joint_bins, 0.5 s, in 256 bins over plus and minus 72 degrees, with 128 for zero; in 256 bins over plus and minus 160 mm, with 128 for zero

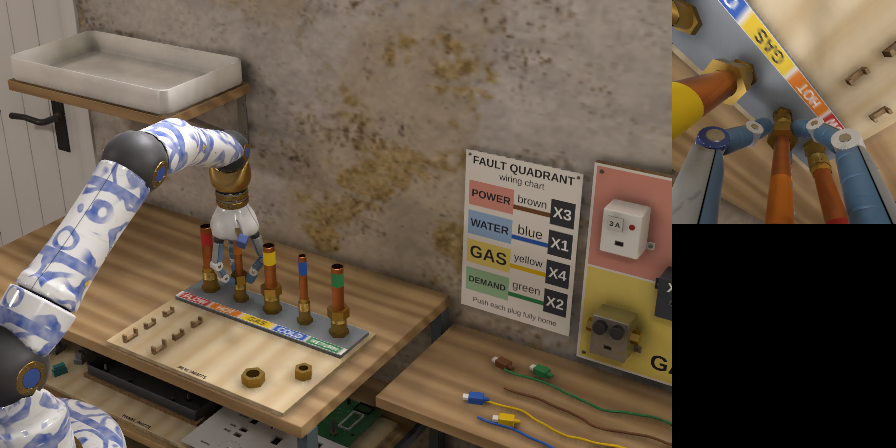R joints 3 48 19 69 -16 65 -92, 634 76 71, 0 0 -100, -32 95 0, 26, tips 0 -22 147, 16 10 147, -18 11 146. Torso joints 524. Base. Camera -629 -1033 994, 74 51 -44, 56 -83 -2

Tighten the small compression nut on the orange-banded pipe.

118 126 110 128 142 127 204 12 128 140 122 114 120 118 142 119 118 128 128 128 128
